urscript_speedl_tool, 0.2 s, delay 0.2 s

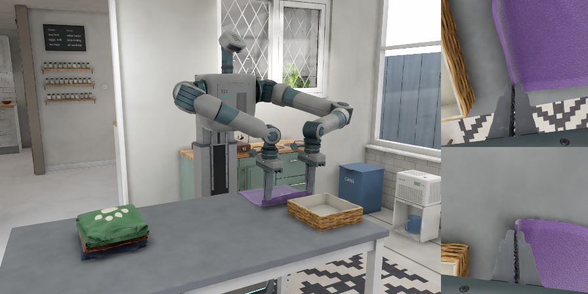R 184 469 1363, -3 100 5, -41 -5 91, 3. L 375 467 1450, -2 100 5, -40 -5 91, 3. Base. Camera 517, 0 19 98, 100 1 0

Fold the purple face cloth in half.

speedl(in_tool([-0.003, 0.077, -0.067, 0.11, -0.01, 0.00]), a=5) # right
rq_move(246) # right
speedl(in_tool([0.002, 0.078, -0.062, 0.15, 0.02, 0.00]), a=5) # left
rq_move(249) # left
set_base([0.000, 0.000, 0.00])
